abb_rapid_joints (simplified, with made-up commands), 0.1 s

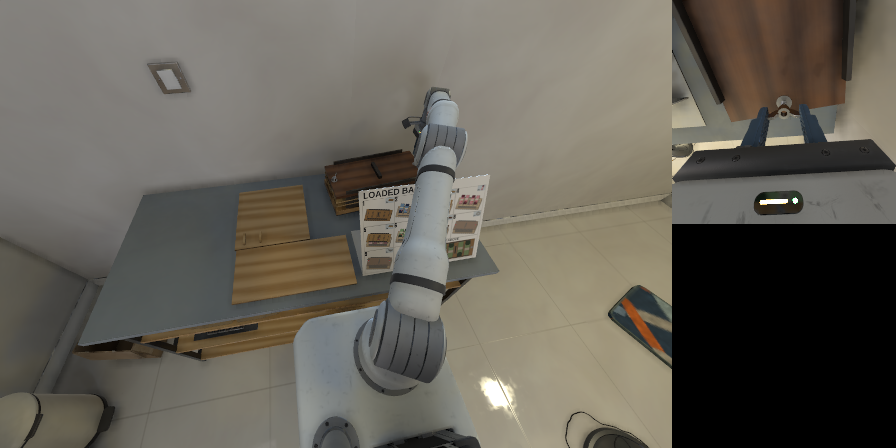R joints 27 65 39 0 75 -117, 726 -338 154, 0 0 -100, 100 0 0, 39. Torso joints 482. Base. Head -10 53. Camera -3 137 755, 59 -11 -80, -18 -98 0
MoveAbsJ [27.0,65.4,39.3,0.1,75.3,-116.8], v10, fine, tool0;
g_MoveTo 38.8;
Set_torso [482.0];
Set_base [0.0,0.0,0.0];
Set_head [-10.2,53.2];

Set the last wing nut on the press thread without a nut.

MoveAbsJ [27.0,65.6,39.2,0.1,75.2,-117.3], v10, fine, tool0;
g_MoveTo 29.8;
Set_base [0.1,0.0,0.0];
